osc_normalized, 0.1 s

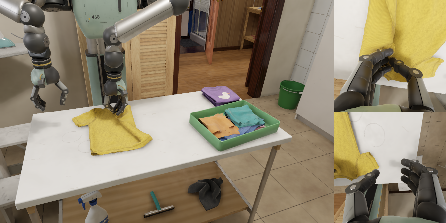R 457 -282 919, 0 1 -100, 0 -100 -1, 49, tips 0 -35 145, 23 32 147, 0 32 147, -23 32 147. L 452 -47 839, 1 -5 -100, 22 -97 6, 0, tips 0 6 143, 23 -2 145, 0 -11 148, -23 -2 145. Base. Camera 1362 -164 1374, -80 32 -51, 35 94 3

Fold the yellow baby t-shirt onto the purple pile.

[0.000, 0.000, 0.000, 0.000, 0.000, 0.000, 0.22, 0.000, 0.000, 0.000, 0.000, 0.000, 0.000, 0.000, 0.000, 0.000, 0.000, 0.000, 0.000, 0.006, -0.010, 0.000, 0.000, 0.000, 0.000, 0.94, 0.000, -0.017, 0.002, 0.000, 0.016, 0.004, 0.000, 0.019, 0.000, 0.000, 0.015, 0.004, 0.000, 0.000, 0.000]
